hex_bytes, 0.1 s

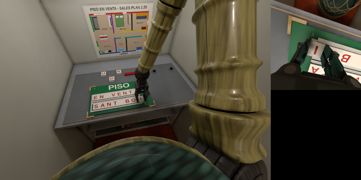R 40 609 468, 1 100 0, -98 1 -21, 44. Head -25 48. Camera 648, 0 74 67, 100 0 0

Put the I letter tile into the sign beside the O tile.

8008008008008008007A0800800
